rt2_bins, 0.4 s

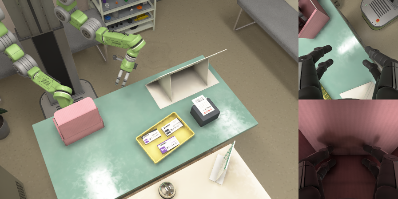R 602 -19 876, 43 2 -90, -6 100 -1, 66, tips 18 -40 147, 18 42 146, -18 42 147, -18 -40 146. L 452 301 971, 8 -42 -90, -76 56 -33, 74, tips 18 45 147, 18 -45 146, -18 -45 146, -18 44 146. Base. Camera 1343 -23 2266, -46 26 -85, 46 89 3

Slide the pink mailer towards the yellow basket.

0 172 131 129 128 129 119 120 128 128 128 128 128 128 128 128 128 128 128 128 113 167 125 185 119 91 105 128 128 128 128 128 128 128 128 128 128 128 128 128 128 128
